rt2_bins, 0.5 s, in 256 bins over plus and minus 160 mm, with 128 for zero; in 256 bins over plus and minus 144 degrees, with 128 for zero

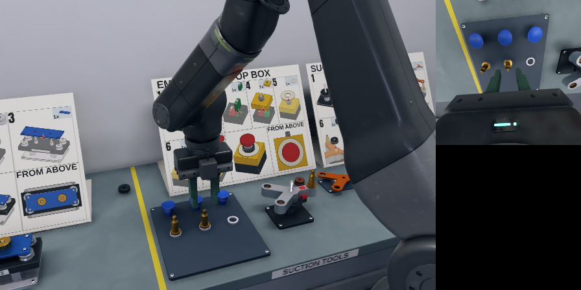R 515 -8 82, 0 0 -100, -40 -92 0, 33. Base. Camera 8 401 548, 67 -59 -46, -67 -75 -1

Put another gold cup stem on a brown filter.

0 127 129 111 128 128 128 189 128 128 128
